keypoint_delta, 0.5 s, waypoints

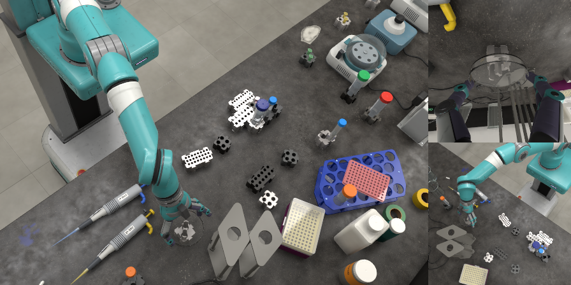R 47 941 266, 34 90 -28, 71 -5 70, 89, tips 0 -49 121, 10 47 123, -10 62 123. Camera 1012, 10 88 47, 99 -12 0

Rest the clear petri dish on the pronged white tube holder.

R500500500497500497504500503t500497500i500502500
